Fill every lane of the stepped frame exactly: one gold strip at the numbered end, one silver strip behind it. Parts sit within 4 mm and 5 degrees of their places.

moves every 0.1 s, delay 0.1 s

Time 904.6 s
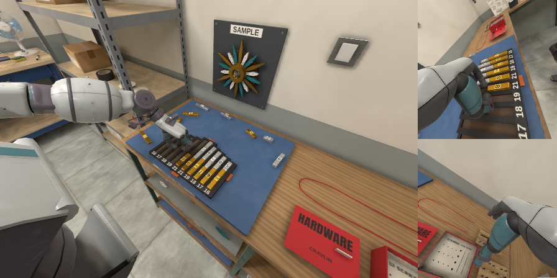C544 R654571257501600501562499578119t521486652i530630654m506630655e634538122 L469634378511599497403511522009t524463633i526421635m509446593e356542328 E539544

L493500519501479501500e491500488
L493500519501479500500
L493500519501479500500
L493499519501479501500
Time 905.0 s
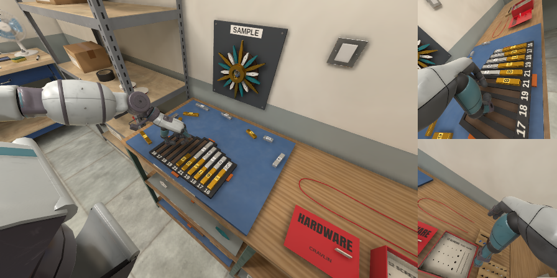C544 R654572257500600501562499578119t521486652i530630654m506630655e634538123 L466634386510600500401510493009t524463633i526421635m509445593e353542323 E539544

L493500519500479501500
L493500519500479501500
L493500519500479501500
L493500520501479501500
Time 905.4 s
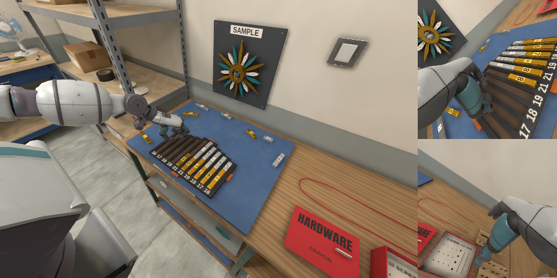C544 R654572257500600501562499578119t521486652i530630654m506630655e634538123 L464634394508600502407509464009t524463633i526421635m509445593e352541321 E539544

L493500520501478501500
L493500519500479501500e499503499
L493500519500479501500
L493500519500479501500
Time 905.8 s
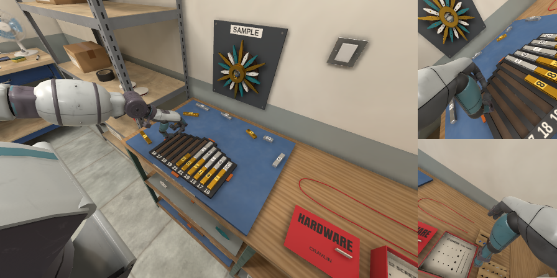C544 R654571257500600501562499578119t521486652i530630654m506630655e634537122 L460634402506600504421507439009t524463633i526421635m509445593e351539321 E539544

L493499520501479501500
L493500520500479501500
L493501520500478501500
L493500519500478501500
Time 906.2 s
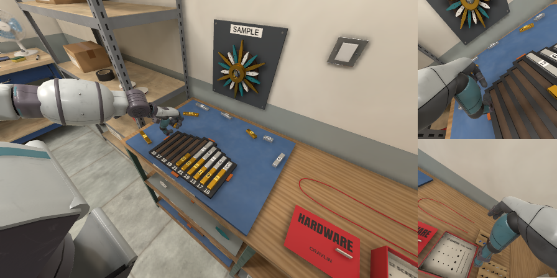C544 R653571257501600501562499578119t521486652i530630654m506630655e634538122 L457634410504600505442506419009t524463633i526421635m509445593e352540322 E539544

L493500519500479501500
L493500520500479501500
L493500520500479501500
L494500520499479501500
